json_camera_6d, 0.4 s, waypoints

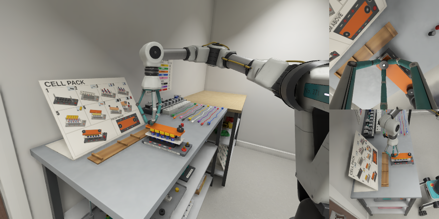R -62 54 663, -4 96 26, 98 9 -18, 24, tips 0 -18 199, 14 10 199, -17 8 200. Base. Camera 325, 5 -96 -27
{"arm": {"position": [-0.062, 0.054, 0.663], "rotation": [0.200, -0.251, 0.947, 0.979, 0.092, -0.182], "gripper": 0.024, "thumb": [0.000, -0.018, 0.199], "index": [0.014, 0.010, 0.199], "middle": [-0.017, 0.008, 0.200]}, "base": [0.000, 0.000, 0.000]}

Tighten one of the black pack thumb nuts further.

{"arm": {"position": [-0.062, 0.054, 0.662], "rotation": [0.138, -0.260, 0.956, 0.989, 0.087, -0.119], "gripper": 0.027, "thumb": [0.000, -0.019, 0.199], "index": [0.016, 0.011, 0.199], "middle": [-0.018, 0.009, 0.200]}, "base": [0.000, 0.000, 0.000]}
